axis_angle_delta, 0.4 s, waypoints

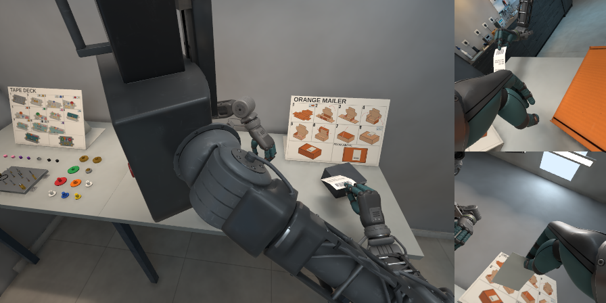R 498 -198 1023, 34 91 -25, 9 23 97, 0, tips 15 41 124, 17 51 126, 6 45 63, -10 43 55. L 355 91 977, 0 0 -100, -35 94 -1, 21, tips 15 -29 124, 21 -64 125, 4 -65 125, -12 -65 122. Base. Camera -63 -450 1607, 33 68 -66, 89 -46 -2

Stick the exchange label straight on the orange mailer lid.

right position: -0.1 0.1 0.0; rotation: 0.94 0.34 -0.04 0.1; thumb: 0.2 1.0 -0.4; index: 0.2 -1.2 -0.4; middle: 0.0 0.0 0.0; ring: 0.0 0.0 0.0
left position: 0.0 0.1 0.0; thumb: 0.1 0.1 0.0; index: 0.0 0.0 0.0; middle: 0.0 0.0 0.1; ring: 0.0 0.0 0.0
base: -9.5 6.9 -8.2
